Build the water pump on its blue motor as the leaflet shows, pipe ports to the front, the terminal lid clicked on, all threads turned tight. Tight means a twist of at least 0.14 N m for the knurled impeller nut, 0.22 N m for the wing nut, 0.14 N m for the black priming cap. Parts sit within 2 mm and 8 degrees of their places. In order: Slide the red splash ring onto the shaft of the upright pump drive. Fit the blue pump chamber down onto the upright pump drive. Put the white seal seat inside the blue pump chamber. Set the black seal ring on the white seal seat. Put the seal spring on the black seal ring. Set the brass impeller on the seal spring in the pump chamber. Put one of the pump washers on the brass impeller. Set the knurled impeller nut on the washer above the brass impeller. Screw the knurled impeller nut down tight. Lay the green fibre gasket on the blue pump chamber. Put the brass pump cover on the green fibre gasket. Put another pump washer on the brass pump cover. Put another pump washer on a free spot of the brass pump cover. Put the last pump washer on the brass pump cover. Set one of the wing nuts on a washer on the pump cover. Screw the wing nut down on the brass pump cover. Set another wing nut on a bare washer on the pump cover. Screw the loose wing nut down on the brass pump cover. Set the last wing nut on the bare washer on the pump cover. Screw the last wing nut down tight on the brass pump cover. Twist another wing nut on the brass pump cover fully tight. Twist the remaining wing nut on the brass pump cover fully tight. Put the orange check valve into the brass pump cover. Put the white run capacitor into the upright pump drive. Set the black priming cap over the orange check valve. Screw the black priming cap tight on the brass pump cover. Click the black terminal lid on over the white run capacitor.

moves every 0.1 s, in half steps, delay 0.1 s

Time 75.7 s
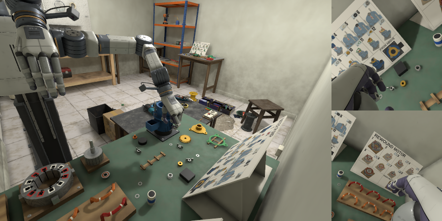C528 R429535351501600500559500419096t515488623i521606624m504606625r487607622l472604602e345455336 L511595388499600501439499580017t517476606i517430608m506457574r490460566l478461559e472524483

L514554405498530498500
R500500500 L512562408498530498500e532538411
L512570414498530498500e526540409
L511576422500528500500
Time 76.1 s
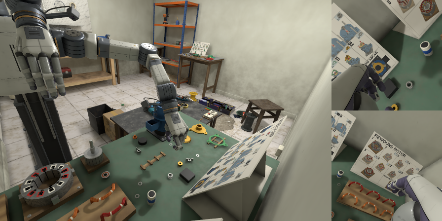C528 R429535351501600500559499419096t515488623i521606624m504606625r487607622l472604602e345455336 L513607370500600500457500590017t517476606i517430608m506457574r490460566l478461559e478532465

L509580436500526500500
L506578454500524498500
L505570474498520498500
L502558488498514498500
